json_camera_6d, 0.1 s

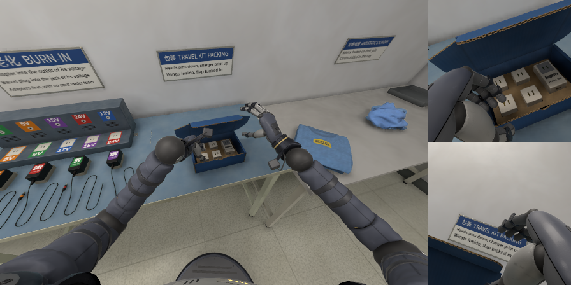R 115 -79 541, -64 -21 74, -11 -93 -36, 84, tips 15 -3 124, 21 96 125, 4 97 125, -13 98 121, -28 99 105. L -47 46 572, 40 55 73, 27 70 -67, 33, tips 15 -23 124, 21 -71 125, 4 -71 125, -12 -72 122, -28 -73 110. Head 1 46. Camera 588, 0 -70 -72
{"right": {"position": [0.115, -0.079, 0.541], "rotation": [-0.763, 0.314, -0.565, -0.114, -0.926, -0.361], "gripper": 0.084, "thumb": [0.015, -0.003, 0.124], "index": [0.021, 0.096, 0.125], "middle": [0.004, 0.097, 0.125], "ring": [-0.013, 0.098, 0.121], "little": [-0.028, 0.099, 0.105]}, "left": {"position": [-0.047, 0.046, 0.572], "rotation": [0.877, -0.462, -0.134, 0.266, 0.697, -0.665], "gripper": 0.033, "thumb": [0.015, -0.023, 0.124], "index": [0.021, -0.071, 0.125], "middle": [0.004, -0.071, 0.125], "ring": [-0.012, -0.072, 0.122], "little": [-0.028, -0.073, 0.110]}, "head": [0.025, 0.801]}

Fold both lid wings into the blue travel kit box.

{"right": {"position": [0.130, -0.087, 0.542], "rotation": [-0.764, 0.291, -0.576, -0.118, -0.941, -0.319], "gripper": 0.063, "thumb": [0.015, 0.009, 0.124], "index": [0.021, 0.085, 0.125], "middle": [0.004, 0.085, 0.125], "ring": [-0.013, 0.086, 0.121], "little": [-0.028, 0.093, 0.108]}, "left": {"position": [-0.055, 0.044, 0.558], "rotation": [0.865, -0.476, -0.158, 0.276, 0.715, -0.642], "gripper": 0.033, "thumb": [0.015, -0.023, 0.124], "index": [0.021, -0.071, 0.126], "middle": [0.004, -0.071, 0.125], "ring": [-0.012, -0.071, 0.122], "little": [-0.028, -0.073, 0.110]}, "head": [0.025, 0.801]}
